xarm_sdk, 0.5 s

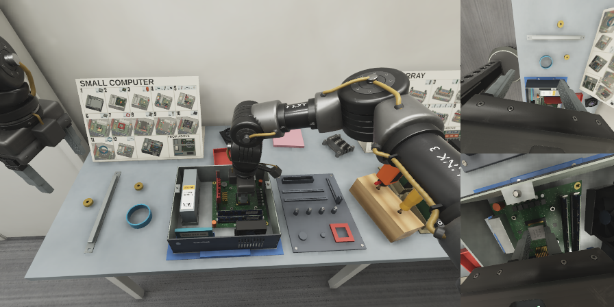R 519 -65 41, 0 0 -100, -100 0 0, 29. L 430 311 306, 0 0 -100, 97 -23 0, 87. Base. Head -3 47. Camera 130 -4 649, 68 -4 -73, -5 -100 0
right.set_servo_cartesian([519.3, -64.6, 40.8, -179.9, -0.1, -90.2])
right.set_gripper_position(222)
left.set_servo_cartesian([430.2, 310.8, 306.5, 180.0, 0.0, 76.7])
left.set_gripper_position(675)
base.move(0.0, 0.0, 0.0)
head.move(-2.9, 47.0)

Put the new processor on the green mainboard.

right.set_servo_cartesian([519.5, -63.9, 25.9, -179.8, -0.1, -90.1])
right.set_gripper_position(161)
left.set_servo_cartesian([430.3, 310.9, 306.4, 180.0, 0.0, 76.7])
head.move(-2.8, 47.0)
